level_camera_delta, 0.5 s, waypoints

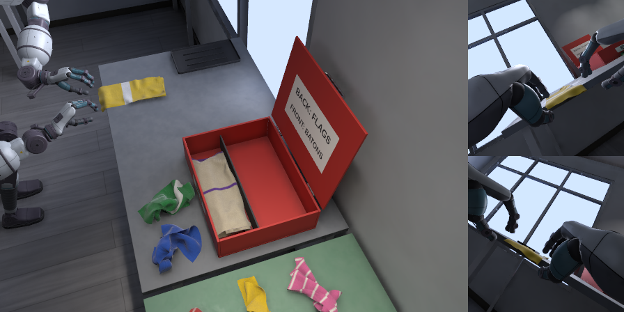R -613 1245 1231, 65 54 54, 41 -84 35, 38, tips 21 29 153, 30 87 155, 6 87 155. L -661 1239 1385, 79 61 0, -61 79 -4, 37, tips 21 -29 153, 30 -87 155, 6 -87 155. Base. Camera 1254, 0 78 63, 100 0 0

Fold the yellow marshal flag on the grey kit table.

R520511529504498496501t500500500i500499500m500500500 L527516499504507484501t500501500i500500500m500500500 B500500500
